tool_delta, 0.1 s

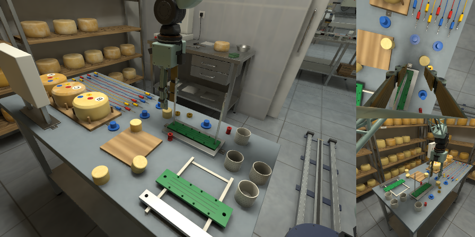R -20 379 694, 1 100 -1, 46 0 89, 65. Base. Camera 496, 3 56 83, 100 -6 0

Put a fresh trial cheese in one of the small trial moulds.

R522529512499502496500 B500500500
